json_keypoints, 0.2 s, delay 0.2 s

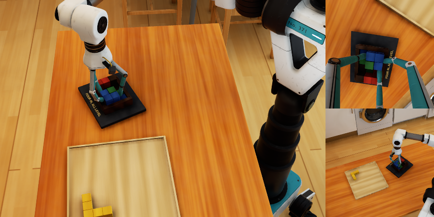R 461 -419 59, -2 1 -100, 80 -60 -2, 45, tips 0 -48 200, 14 8 199, -20 11 199. Base. Camera 982 382 1050, -46 -47 -75, -72 70 0
{"arm": {"points": [463.8, -420.0, 178.8, 435.0, -399.7, 59.7, 487.0, -438.2, 58.1], "thumb": [0.0, -48.2, 199.8], "index": [13.8, 8.1, 199.2], "middle": [-19.6, 10.5, 199.2]}, "base": [0.0, 0.0, 0.000]}

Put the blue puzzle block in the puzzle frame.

{"arm": {"points": [464.1, -419.7, 177.7, 422.6, -389.9, 58.9, 499.9, -447.1, 56.5], "thumb": [0.0, -67.9, 198.8], "index": [26.8, 15.0, 199.2], "middle": [-34.2, 18.8, 198.0]}, "base": [-0.1, 0.0, 0.000]}
